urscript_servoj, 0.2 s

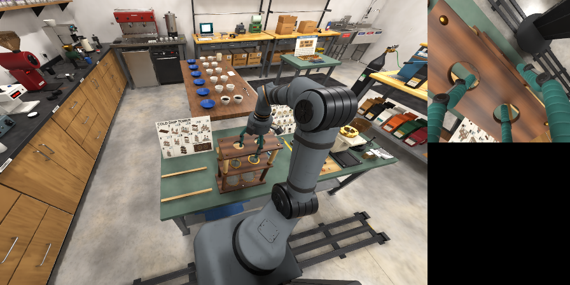R joints 61 -59 11 109 -20 71 -112, 444 -153 392, 0 0 -100, -100 0 0, 98. Torso joints 878. Base. Camera 18 150 952, 66 -16 -73, -23 -97 0
servoj([1.0720, -1.0232, 0.1866, 1.8988, -0.3407, 1.2380, -1.9577])
rq_move(60)
set_torso([0.878])
set_base([0.000, 0.000, 0.0000])

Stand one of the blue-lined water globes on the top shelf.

servoj([1.0652, -1.0151, 0.1716, 1.8787, -0.3553, 1.2801, -1.9730])
